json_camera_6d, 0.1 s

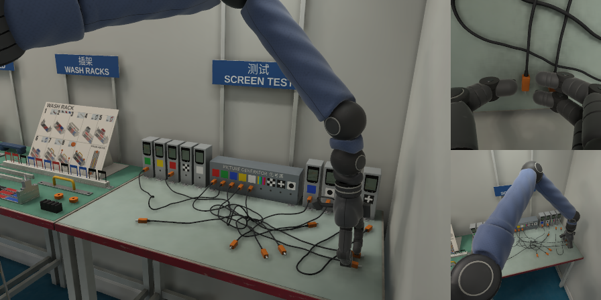R 315 271 879, 12 95 30, 46 -32 83, 22, tips 0 -23 159, 15 22 160, -15 21 160. Base. Camera 543, 2 -95 -30
{"arm": {"position": [0.315, 0.271, 0.879], "rotation": [-0.880, -0.037, 0.473, 0.459, -0.320, 0.829], "gripper": 0.022, "thumb": [0.000, -0.023, 0.159], "index": [0.015, 0.022, 0.160], "middle": [-0.015, 0.021, 0.160]}, "base": [0.000, 0.000, 0.000]}

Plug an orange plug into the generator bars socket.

{"arm": {"position": [0.316, 0.282, 0.883], "rotation": [-0.880, -0.037, 0.473, 0.459, -0.320, 0.829], "gripper": 0.012, "thumb": [0.000, -0.018, 0.159], "index": [0.015, 0.017, 0.160], "middle": [-0.015, 0.016, 0.160]}, "base": [0.000, 0.000, 0.000]}
